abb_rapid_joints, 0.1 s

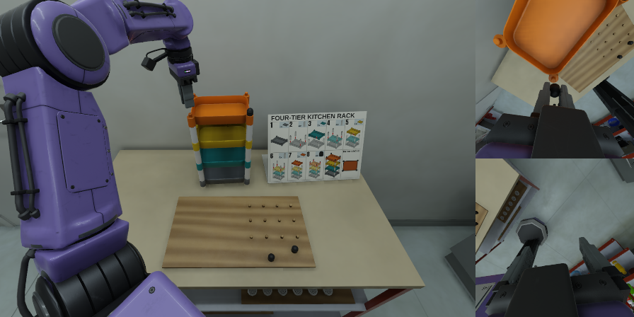R joints 165 -15 -52 100 52 -99 -23, 373 -453 475, 0 0 -100, 0 -100 0, 94. L joints 157 27 -18 69 13 -96 -18, 492 536 411, -1 -1 -100, -37 -93 1, 21. Torso joints 833. Base. Head 38 44. Camera 117 51 733, 57 44 -69, 61 -79 0
T_ROB_R: MoveAbsJ [164.8,-15.4,-51.8,100.4,52.0,-99.2,-22.7], vmax, fine, tool0;
T_ROB_R: g_MoveTo 94.0;
T_ROB_L: MoveAbsJ [157.3,27.0,-18.3,69.4,13.1,-96.2,-18.2], vmax, fine, tool0;
T_ROB_L: g_MoveTo 20.6;
Set_torso [833.1];
Set_base [0.0,0.0,0.0];
Set_head [37.6,43.6];

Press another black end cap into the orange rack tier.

T_ROB_L: MoveAbsJ [156.7,27.3,-18.4,69.7,12.3,-94.6,-18.9], vmax, fine, tool0;
T_ROB_L: g_MoveTo 0.0;
Set_base [-0.1,-0.1,0.0];
Set_head [37.5,43.6];
